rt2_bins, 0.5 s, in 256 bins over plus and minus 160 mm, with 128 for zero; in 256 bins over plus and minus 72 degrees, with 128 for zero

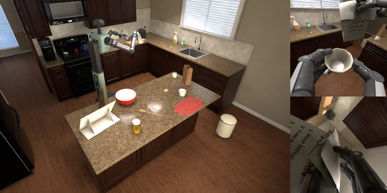R 715 -177 1443, 82 57 -1, -43 63 64, 1, tips 0 -9 144, 23 -5 144, 0 10 150, -23 -6 144. L 646 17 1331, 60 -71 -37, -77 -64 0, 55, tips 0 37 145, 23 -23 145, 0 -36 147, -23 -29 146. Base. Camera -1575 -2394 2303, 61 53 -59, 66 -75 0

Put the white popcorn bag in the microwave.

0 131 128 127 128 128 128 255 128 128 128 128 128 128 128 128 128 128 128 128 131 128 127 128 128 128 173 128 128 128 128 128 128 128 128 128 128 128 128 179 131 141
